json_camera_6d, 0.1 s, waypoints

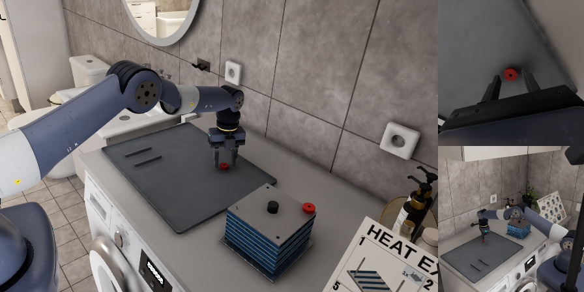R 19 53 1060, -6 86 50, 97 -8 24, 48. Base. Camera 618, 5 -86 -51
{"arm": {"position": [0.019, 0.053, 1.060], "rotation": [-0.245, -0.501, 0.830, 0.968, -0.078, 0.239], "gripper": 0.048}, "base": [0.000, 0.000, 0.000]}

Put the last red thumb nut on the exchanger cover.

{"arm": {"position": [0.019, 0.058, 1.063], "rotation": [-0.243, -0.504, 0.829, 0.968, -0.074, 0.238], "gripper": 0.048}, "base": [0.000, 0.000, 0.000]}
